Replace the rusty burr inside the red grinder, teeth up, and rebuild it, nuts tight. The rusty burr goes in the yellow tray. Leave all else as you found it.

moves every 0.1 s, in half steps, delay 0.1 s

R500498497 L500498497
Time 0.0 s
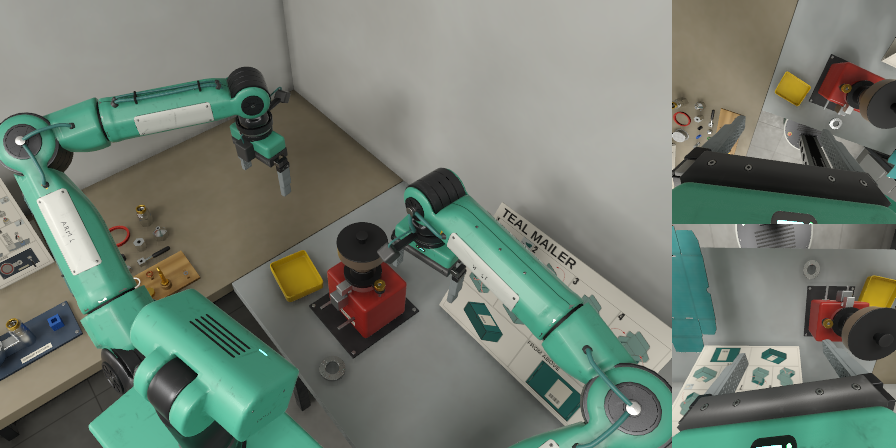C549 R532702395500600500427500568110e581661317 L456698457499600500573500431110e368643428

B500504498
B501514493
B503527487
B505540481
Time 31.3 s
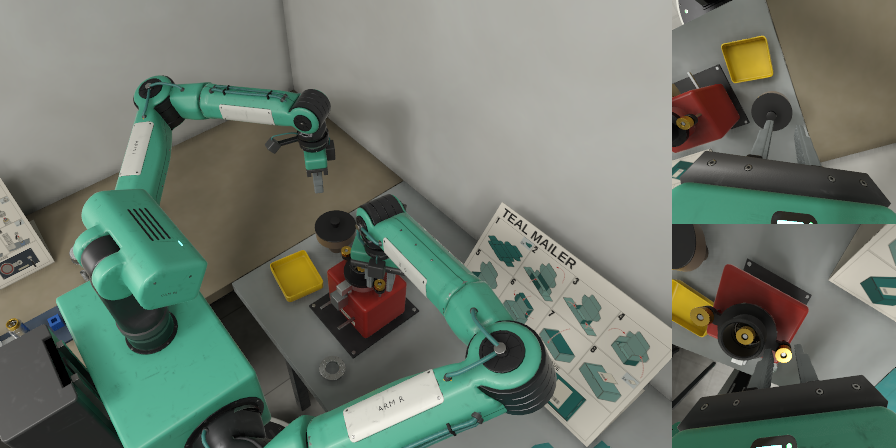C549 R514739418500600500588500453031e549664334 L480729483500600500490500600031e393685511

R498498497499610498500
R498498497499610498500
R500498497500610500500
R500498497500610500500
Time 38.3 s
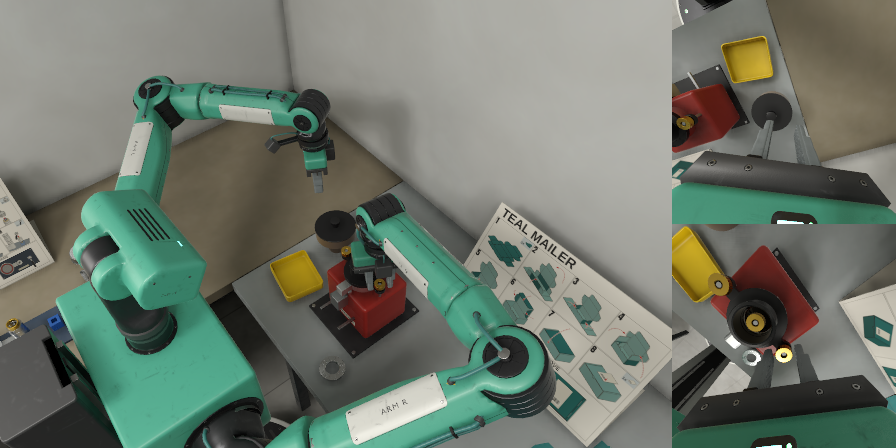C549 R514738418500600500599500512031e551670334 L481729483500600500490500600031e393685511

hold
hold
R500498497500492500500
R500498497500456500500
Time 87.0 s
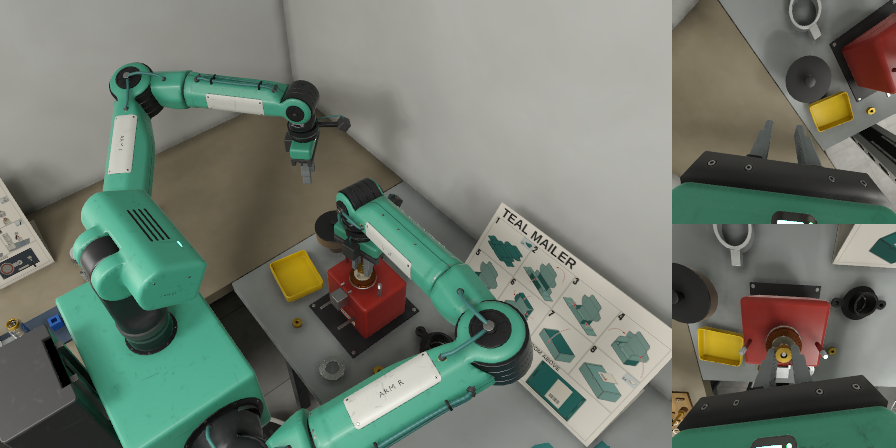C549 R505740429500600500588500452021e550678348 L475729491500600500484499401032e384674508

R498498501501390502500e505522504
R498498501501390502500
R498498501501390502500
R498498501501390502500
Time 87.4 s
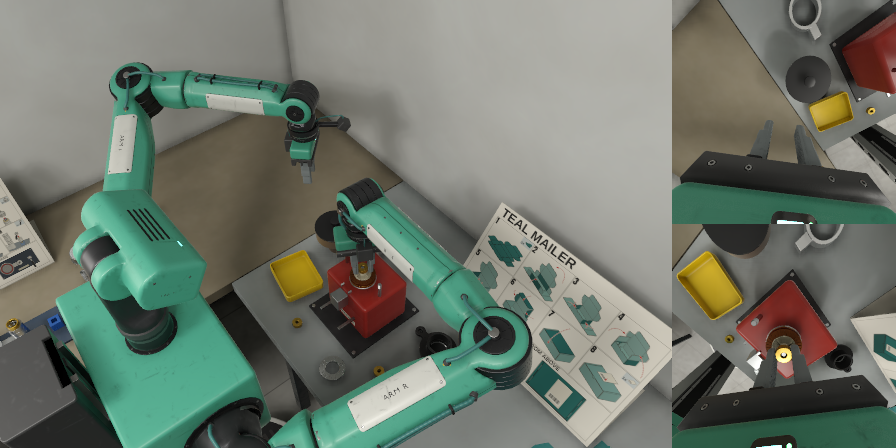C549 R505740429501600500595500531021e551683349 L475729491500600500484500401032e383674508

R497498502501388502500
R497498502501390502500
R496498501501390502500e501514504
R496498501500388503500
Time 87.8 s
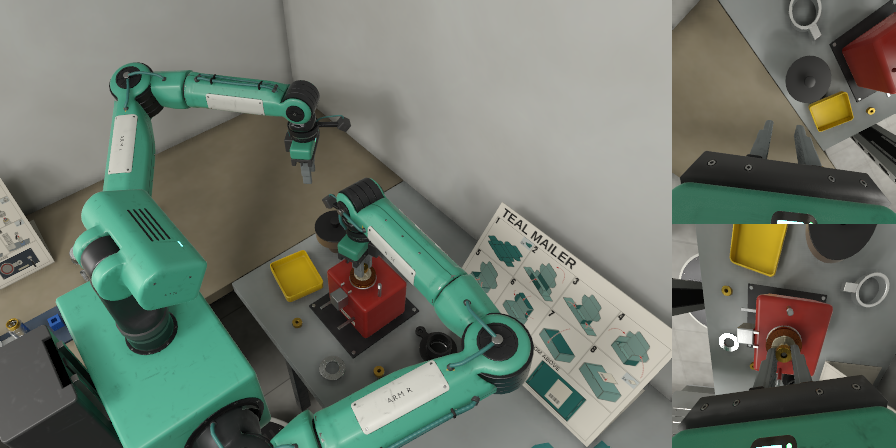C549 R506740429501600500541499591021e552687349 L475729491500600500484500401032e383674508

R496498501498390501500
R496498501500390500500
R496498501501390502500
R496496498500388500500
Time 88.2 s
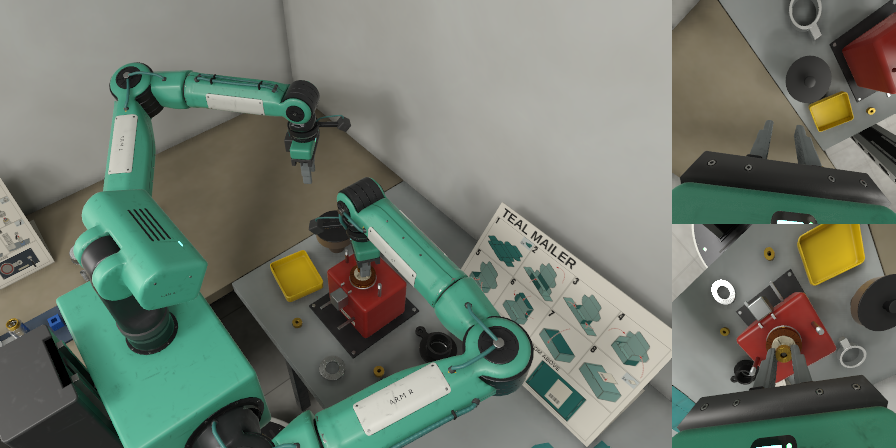C549 R506740429501600500470500595021e552690349 L475729491500600500484499401032e383674508

R496496498500388500500
R496496498498390501500
R496496498498390501500e499510506
R496496498500388500500
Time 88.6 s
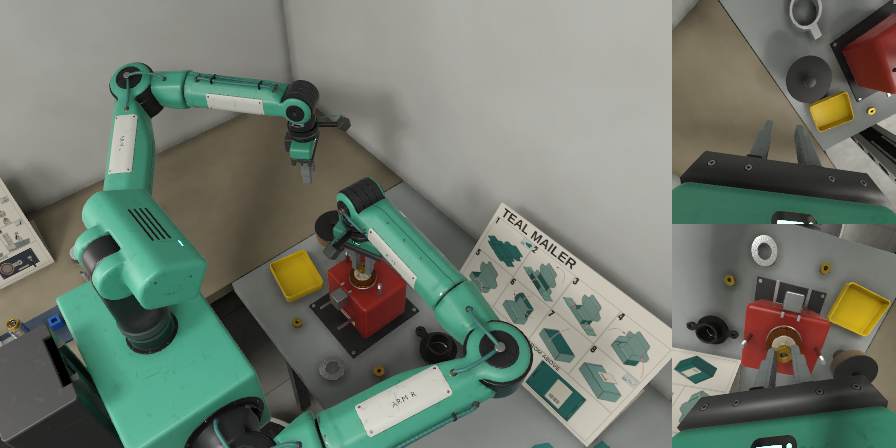C549 R505740430500600500406500533021e553694350 L475729491500600499484499401032e383674508

R498496497500396500510
R498496497500436500500
R499498498500478500500
hold
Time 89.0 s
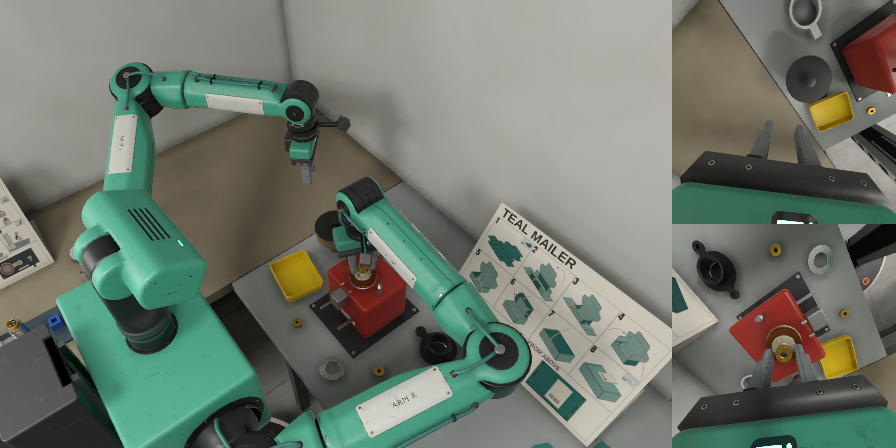C549 R505739430500600500403501475031e553696351 L475729491500600499484499401032e383674508

R500500497500508500500
R499498496500546500500
R499498496500588500500
R498498497500608500500e499484498
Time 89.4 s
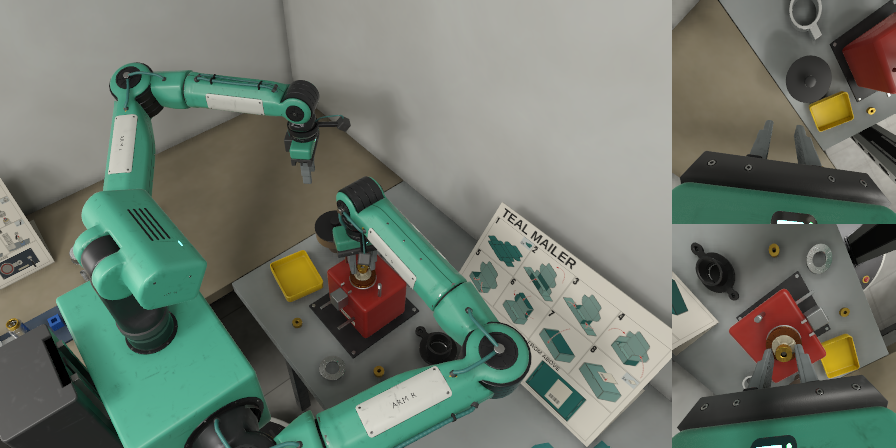C549 R505739430500600500401500487031e553695351 L475729491500600499484499401032e383674508

R499498498500610500500
R500498497502610499500
R500498497502612499500
R500498497501610502500
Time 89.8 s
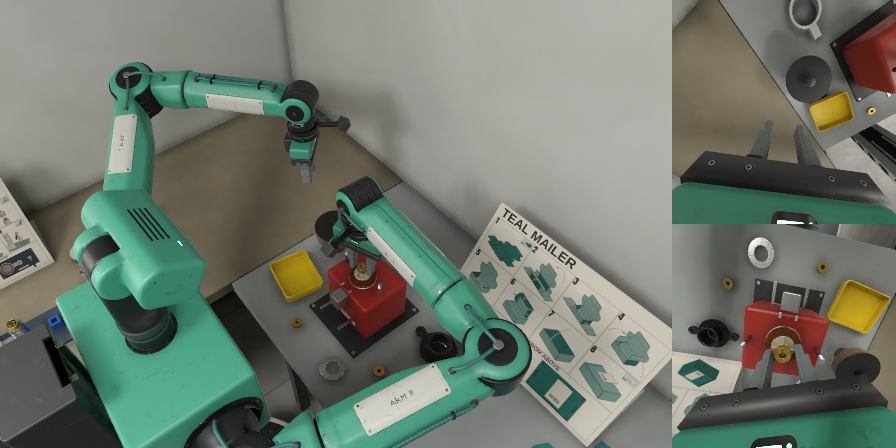C549 R505740430501600500430501571031e552692350 L475729491500600499484499401032e383674508

R498498497501610502500
R499498496500610500500e498480497
R500498497500610500500
R499498498500610500500
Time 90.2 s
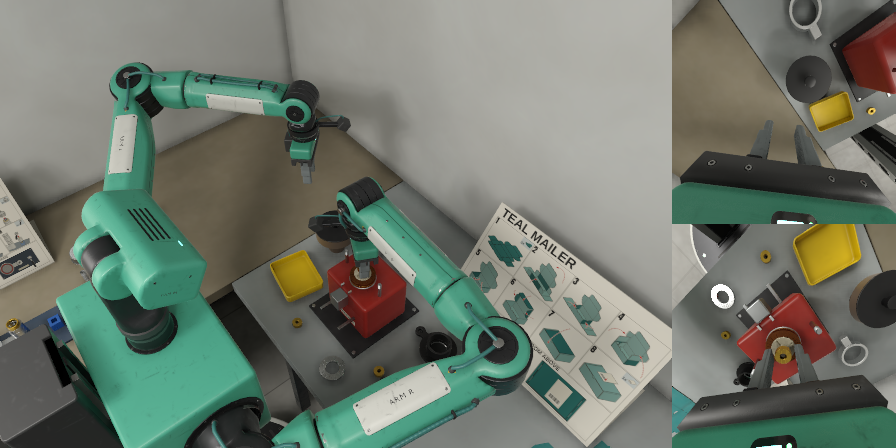C549 R505739430500600500505500600031e552688349 L475729491500600499484499401032e383674508

R499498496500612500500
R500498497502610499500
R500498497502610499500
R498498497500608500500e496478498
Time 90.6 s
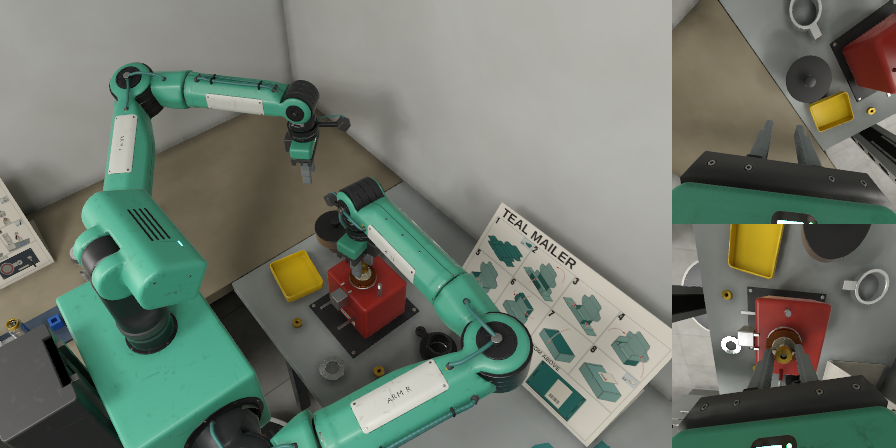C549 R505739430500600500570500571031e552685349 L475729491500600499484499401032e383674508

R498498497500610500500
R499498498500612500500
R500498497500610500500
R500498497500610500500
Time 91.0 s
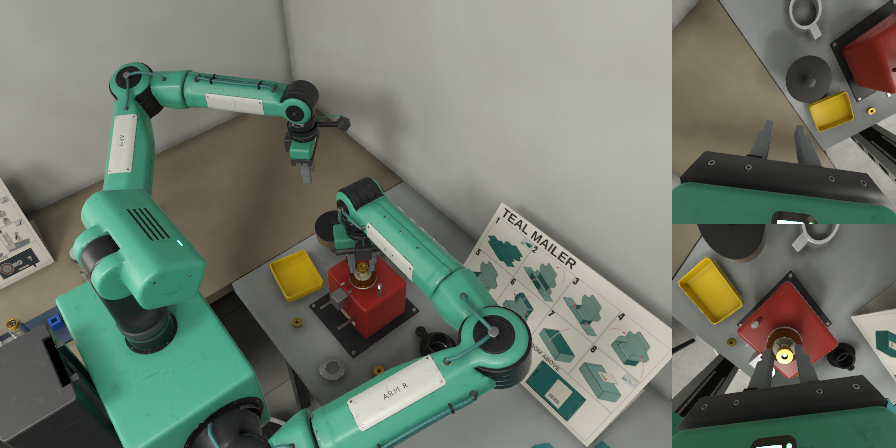C549 R505739430500600500600500497031e551681349 L475729491500600499484499401032e383674508

R500498497500610500500e492472499
R499498496500610500500
R498498497500610500500
R499498498499612498500
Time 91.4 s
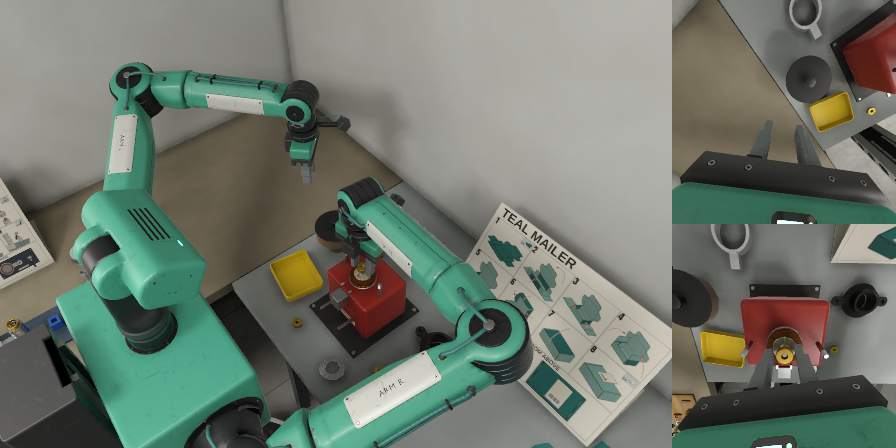C549 R505739430500600500566500425031e549675348 L475729491500600499484499401032e383674508

R500498497499612498500
R500498497502610499500
R499498496502610499500
R499498496500610500500e486468501
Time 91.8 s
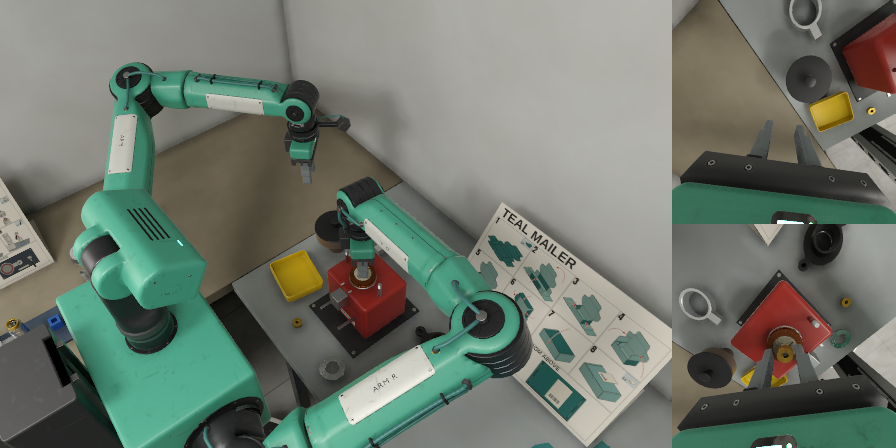C549 R505739430500600500478500402031e546668348 L475729491500600499484499401032e383674508

R500498497500602500500
R499498498500564500500
R499498498500522500500
hold
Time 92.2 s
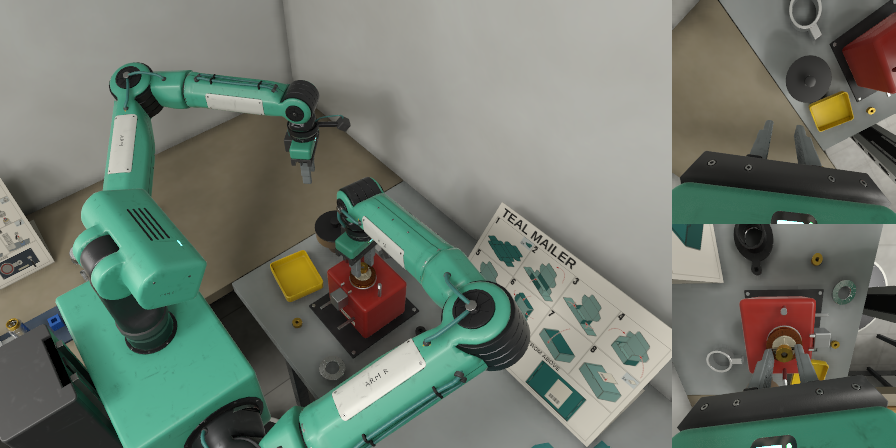C549 R505739430500600500427500431031e544663348 L475729491500600499484499401032e383674508

R499498496500500500469
hold
hold
hold
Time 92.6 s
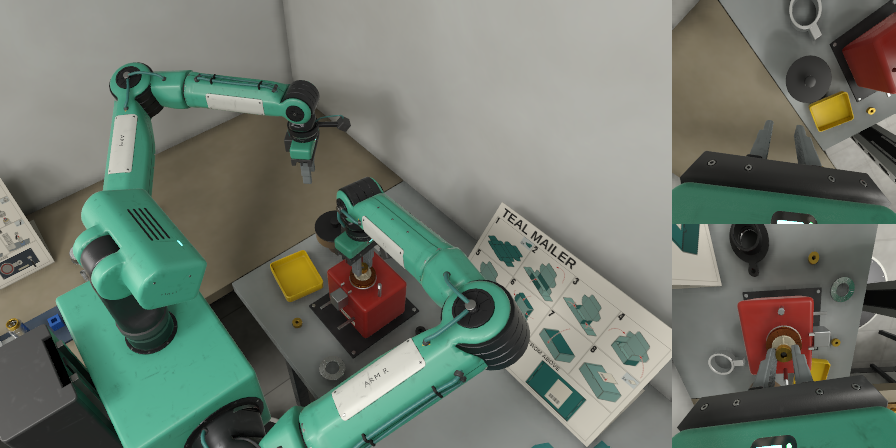C549 R505739430500600500427500432022e544663348 L475729491500600499484499401032e383674508

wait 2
R500498497500454500500
R500498497500408500500
R500498497501390502500
R500498497501390502500
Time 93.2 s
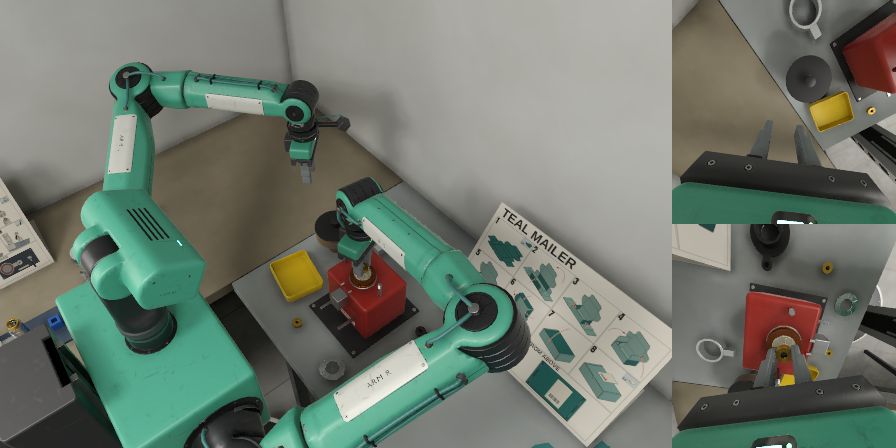C549 R505739430500600500454500411021e545666348 L475729491500600499484499401032e383674508

R502498499500390500500
R500498500500388500500
R500498500501390502500e508524501
R500498500501390502500
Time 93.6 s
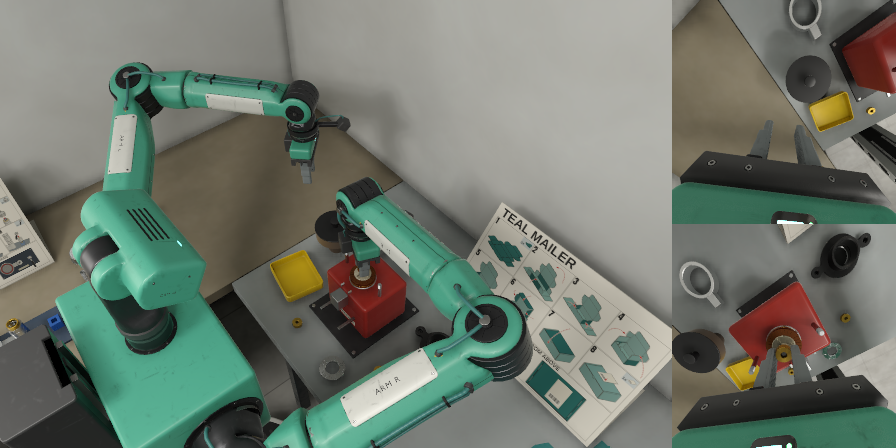C549 R505739429500600500534500406021e548673348 L475729491500600500484500401032e383674508

R500498500500390500500
R500498500500390500500
R500498500501388502500
R498498501501388502500
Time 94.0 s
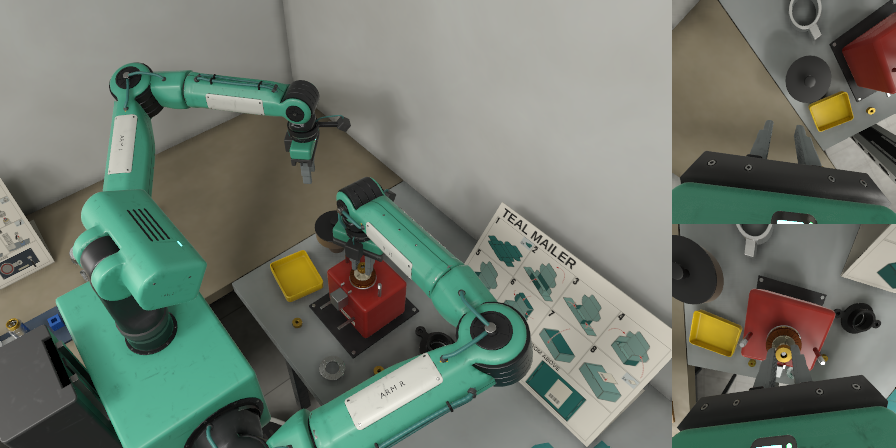C549 R505739429500600500592500461021e550678348 L475729491500600500484499401032e383674508

R498498501501390502500
R498498501501390502500e504518502
R498498501501388502500
R498498501501388502500
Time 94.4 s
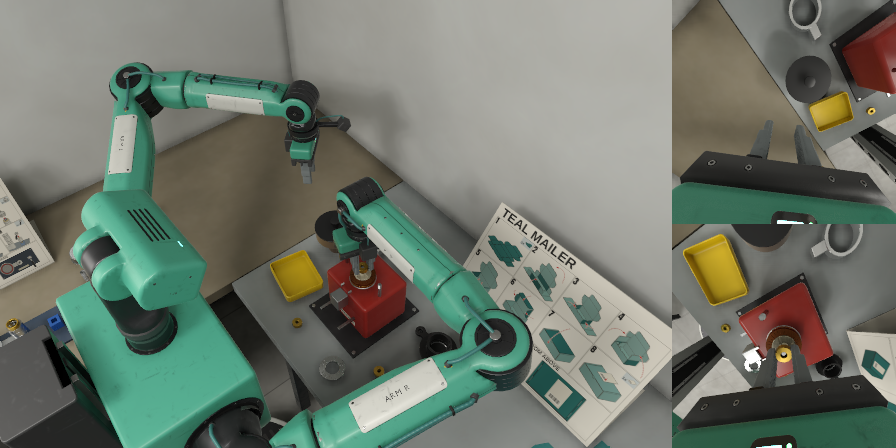C549 R505739429501600500591500541021e551683349 L475729491500600500484500401032e383674508

R497498502501390502500
R496498501501390502500
R496498501500390503500
R496498501500390503500
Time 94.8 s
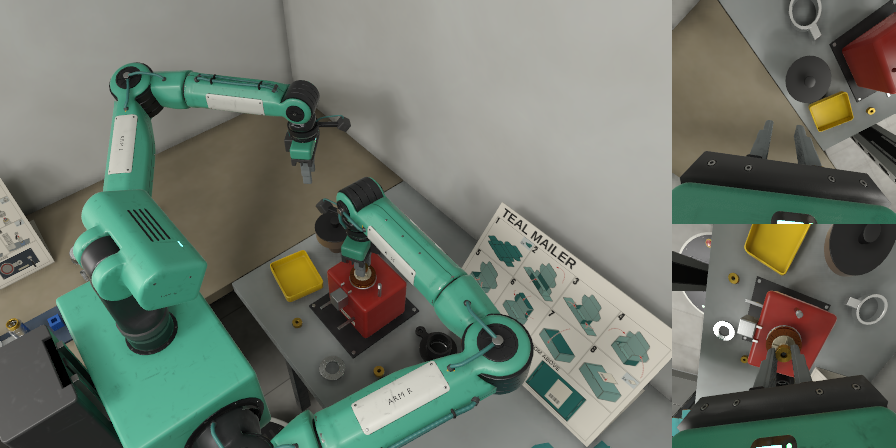C549 R506739429501600500522500598021e552689349 L475729491500600500484499401032e383674508

R496498501501388502500e501514504
R497498500500388500500
R497498500500388500500
R496498498500390500500
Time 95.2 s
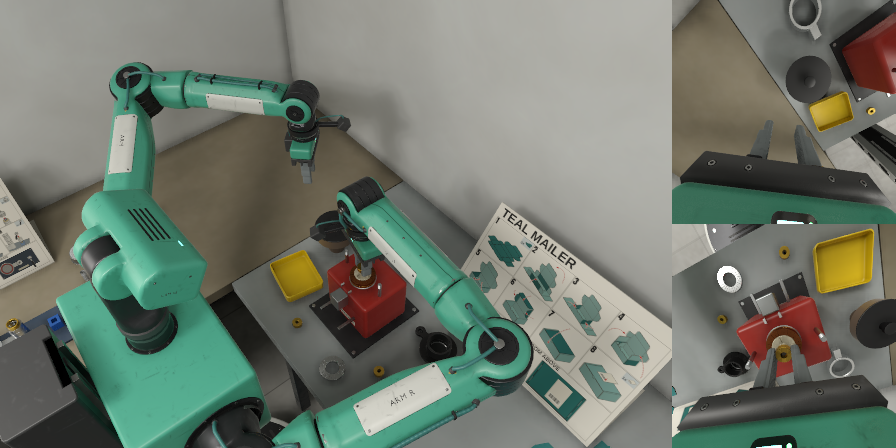C549 R505739429501600500442500582021e552692350 L475729491500600500484499401032e383674508

R496498498500390500500
R496498498498388501500
R496498498498388501500
R498498497500396500510
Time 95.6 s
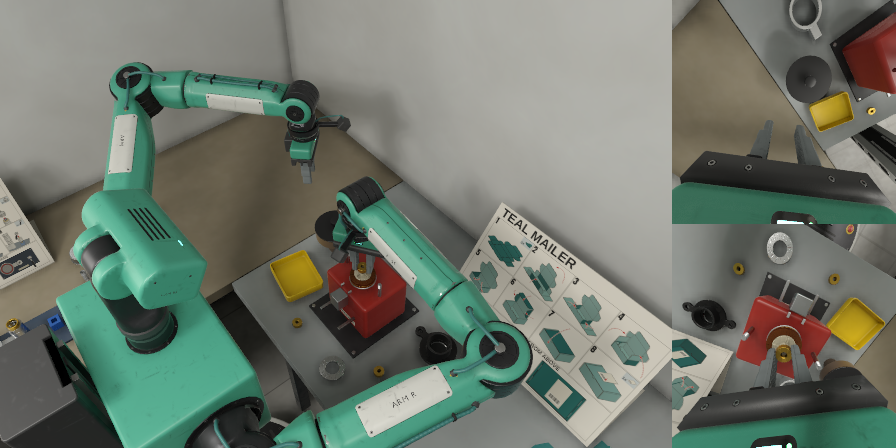C549 R505739430500600500401500513021e553695351 L475729491500600499484499401032e383674508

R499498498500434500500
hold
hold
R498498497500506500500e500492497
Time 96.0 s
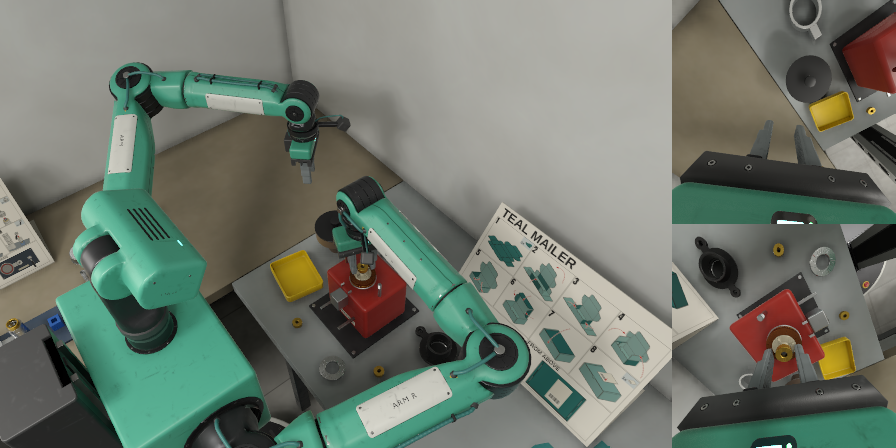C549 R505739430500600500403500474031e553696351 L475729491500600499484499401032e383674508

R498498497500540500500
R499498496500578500500
R500498497500596500500
R500498497500600500500
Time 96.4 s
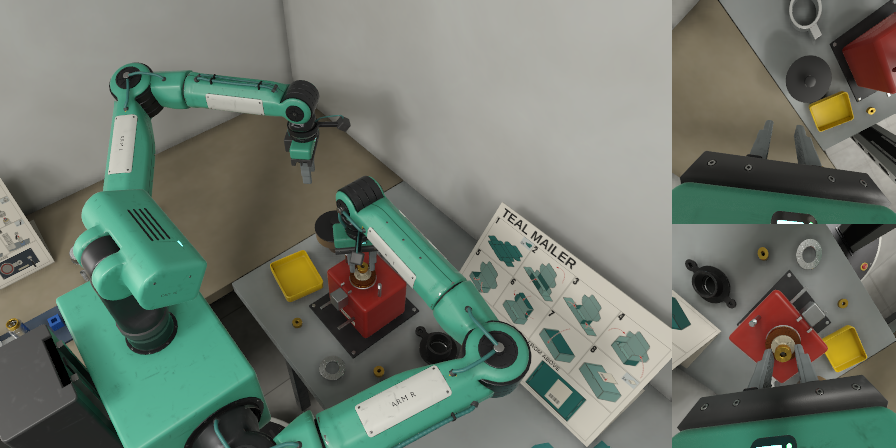C549 R505739430500600500401500513031e552694350 L475729491500600499484499401032e383674508

R499498498502598499500
R499498498502600499500
R499498496501600502500
R499498496501598502500e499486496
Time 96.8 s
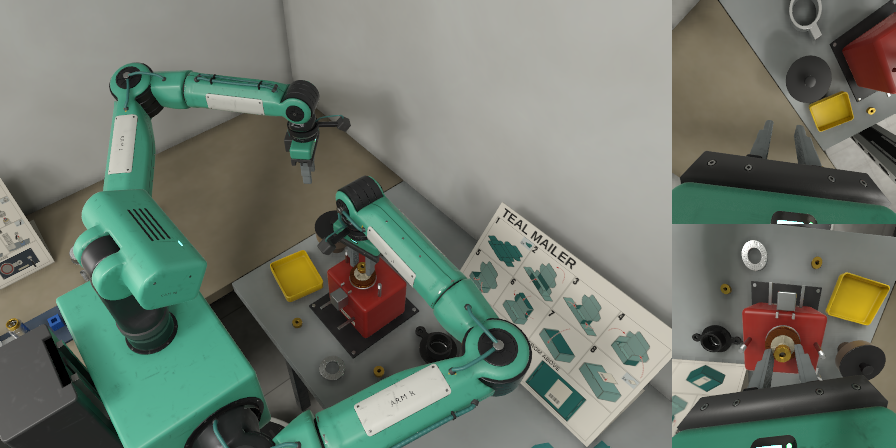C549 R505739430501600500436500577031e552692350 L475729491500600499484499401032e383674508

R499498496500598500500
R500498497500600500500
R500500497500598500500
R500498497500598500500
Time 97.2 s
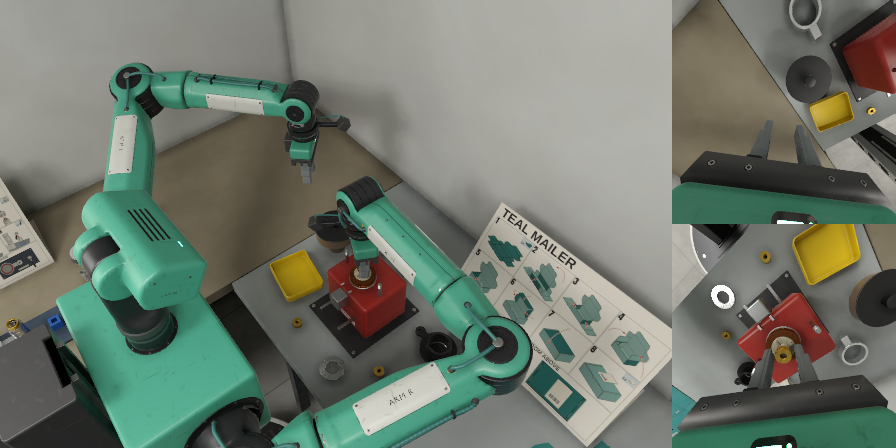C549 R505739430500600500504500600031e552689349 L475729491500600499484499401032e383674508

R499498498500598500500e497482500
R498498497502600499500
R499498496502598499500
R500498497500592500500
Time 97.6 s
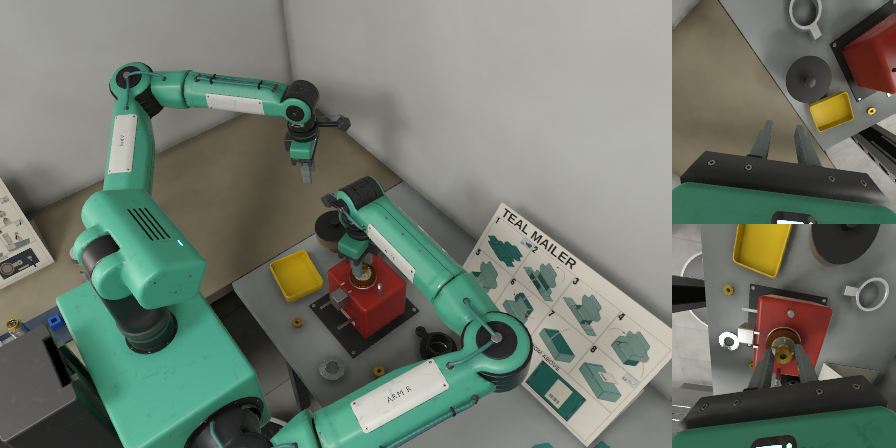C549 R505739430500600500571500571031e551685349 L475729491500600499484499401032e383674508

R500498497500556500500
R499498498500520500500
hold
R499498496500500500469
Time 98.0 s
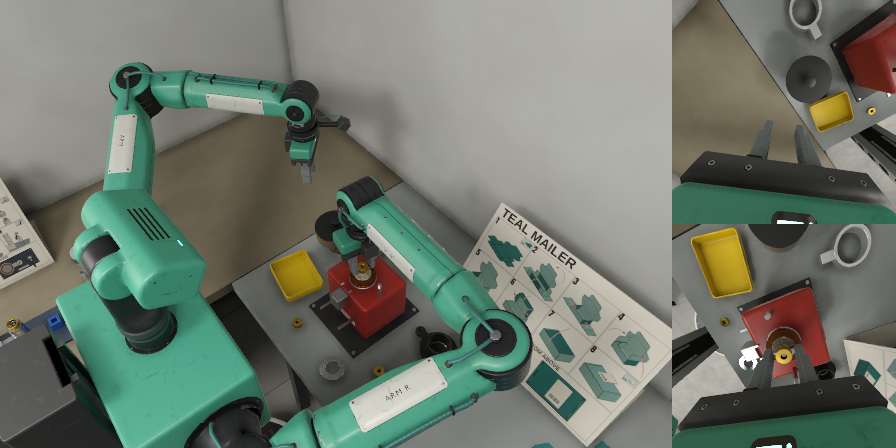C549 R505739430500600500591500542031e551684349 L475729491500600499484499401032e383674508

hold
hold
hold
R500498497500492500500
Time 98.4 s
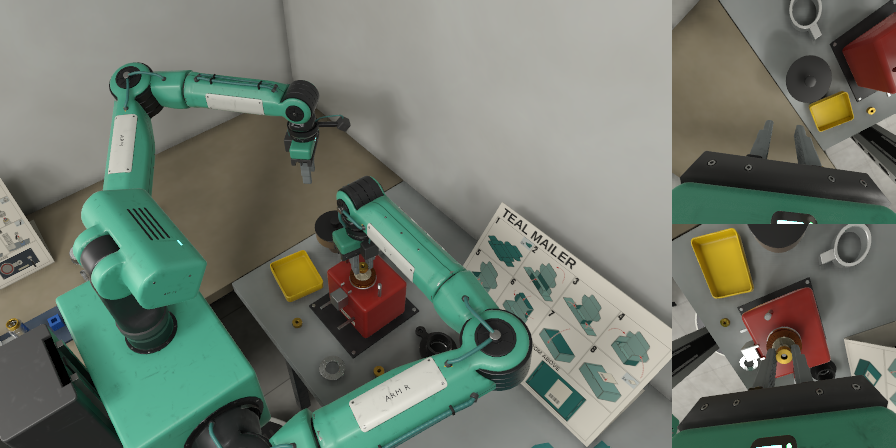C549 R505739430500600500591500542023e551684349 L475729491500600499484499401032e383674508

R500498497500458500500
R500498497500422500500
R500498497500404500500e503512500
R500498497500402500500
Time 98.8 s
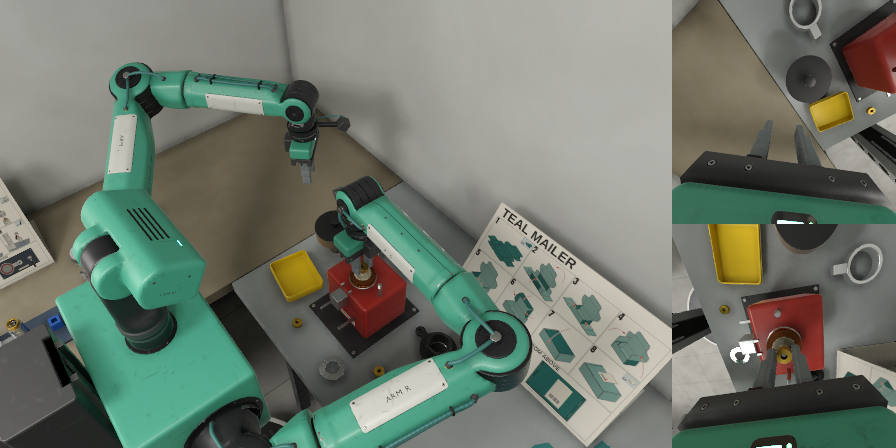C549 R505739430500600500574500568023e551686349 L475729491500600499484499401032e383674508

R500498497500402500500
R502498499501402502500
R502498499500402500500
R502498499500400500500
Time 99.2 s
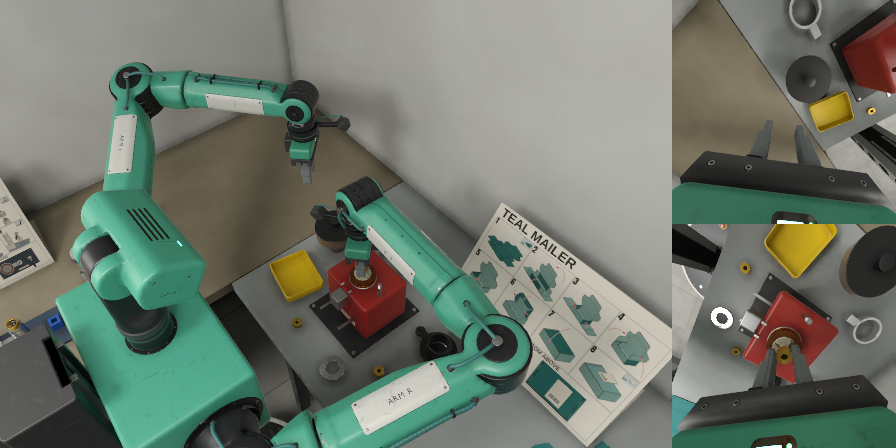C549 R505739429500600500500500600023e552690350 L475729491500600500484500401032e383674508

R502498499500402500500
R501498502500402500500e501510502
R501498502500402500500
R501498502502402499500
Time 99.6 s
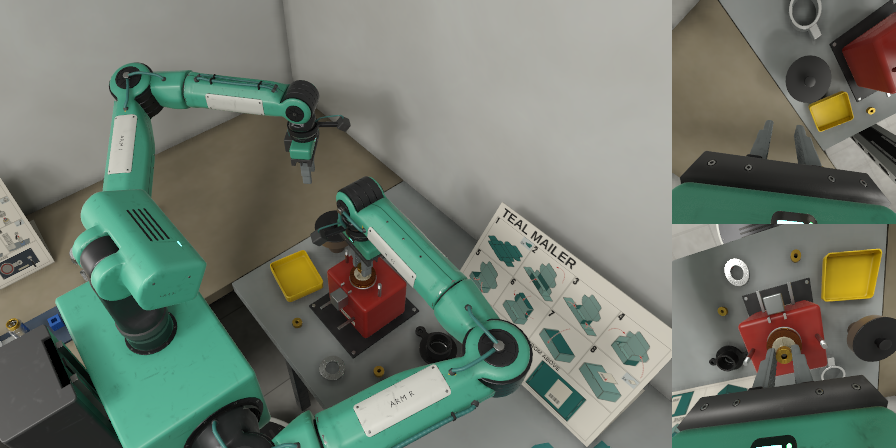C549 R505739429500600500433500574023e552692350 L475729491500600500484500401032e384674508

R501498502503400500500
R500498503501400502500
R500498503502400499500
R500496503503408500500
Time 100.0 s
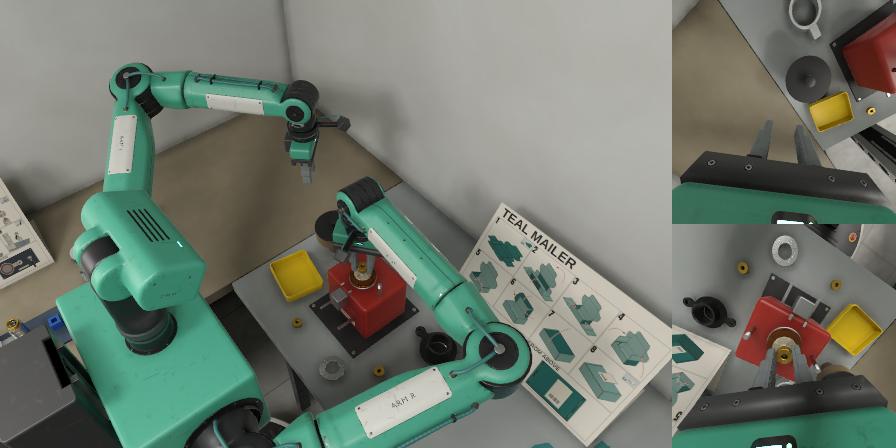C549 R505739429500600499400500509023e553695351 L475729491500600500484500401032e384674508

R498492501503442500500
R498486501
R497488502
hold
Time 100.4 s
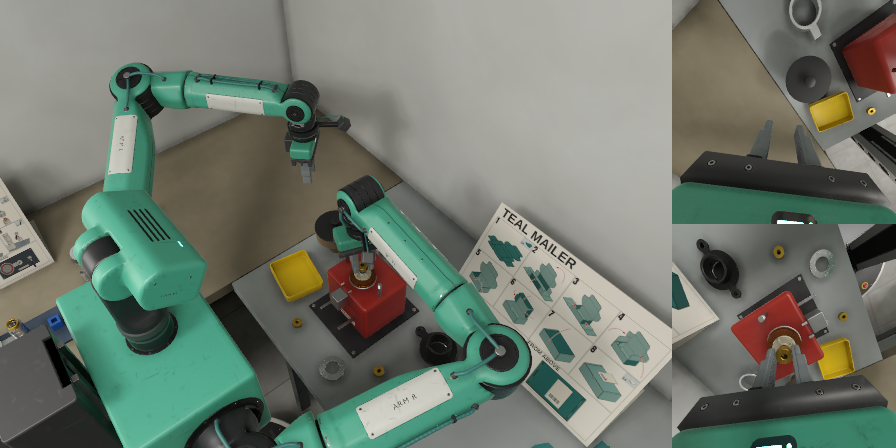C549 R505737429500600500404500474023e553696351 L475729491500600500484499401032e383674508

hold
R499484498 L505496486
R502472493501504502500e501480492 L510494470e521482495
R514468468500510500500e511482467 L523494446
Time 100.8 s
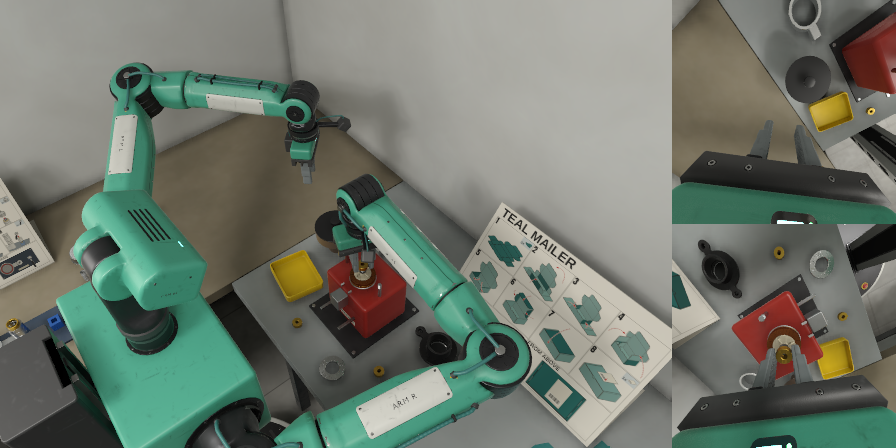C549 R505736429500600500404500474023e553695350 L475729490500600499484499401032e384674508

R529474439500514500500e519490441 L532494425
R541490418500518500500 L541500410
R546506407500520500500 L545502405
R544522408500520500500 L542506405e576478482
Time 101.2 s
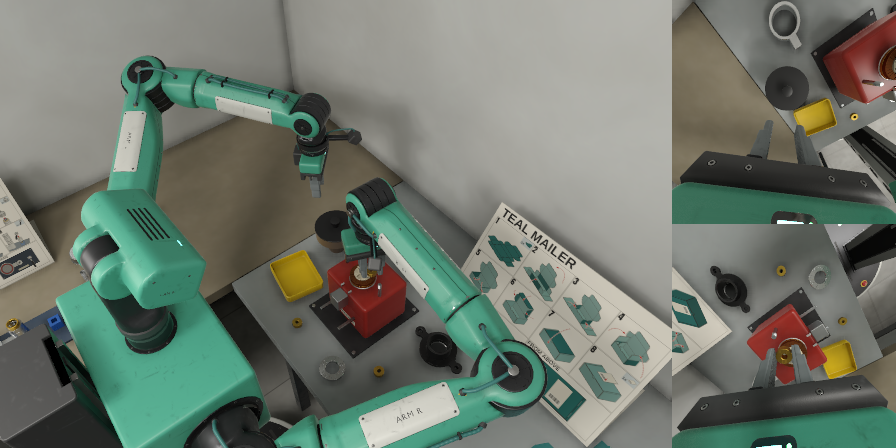C549 R511732419500600501401500483023e556692339 L482729476500600500484500401032e394668506

R542536412498520501500 L539508407e577478476
R538550417498520501500 L540512409e581482472
R538560423500520500500 L541514408e584486468
R532572432500520500500 L541516408e586488465
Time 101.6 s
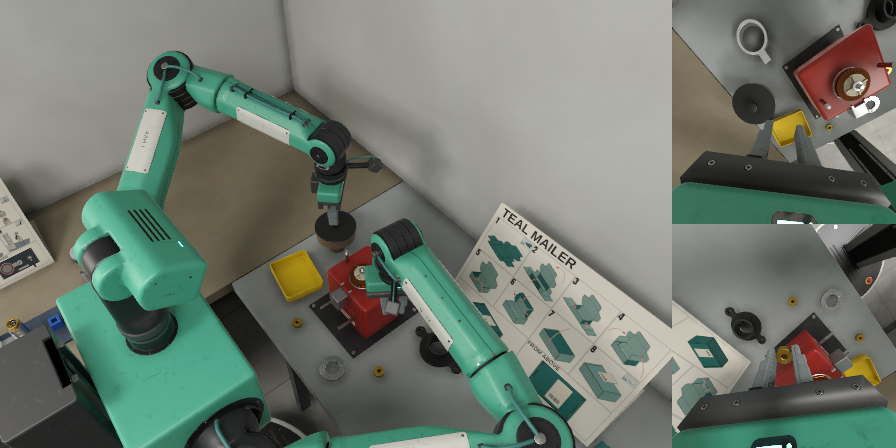C549 R522741398500600500400500500023e561700311 L492731454499600500484500401032e416663499

R527580443499520498500 L540518409e583492461
R521588455499520498500 L536518414
R515594467500520500500 L532518425
R509594478500518500500 L523516446
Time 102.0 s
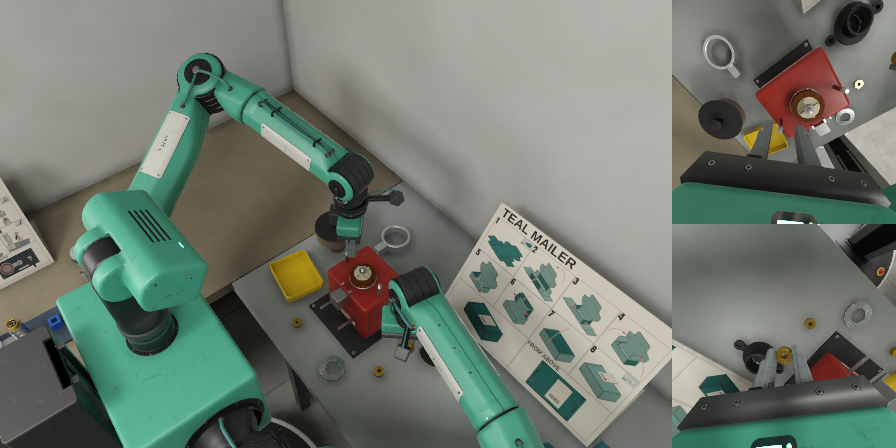C549 R528760386500600500401500515023e560710298 L501735435499600500484500401032e432661491

R503586488500516500500 L514512468
R499564496500512500500 L504504485
R499542498
R497526500502502499500e498508501
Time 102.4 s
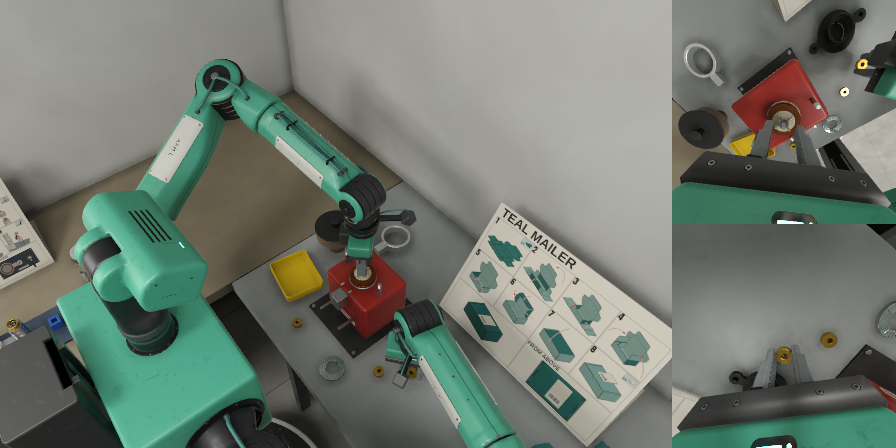C549 R529776384500600500403500525023e559717296 L505738429499600500484500401032e437662489

R497518500
R497508500
hold
hold
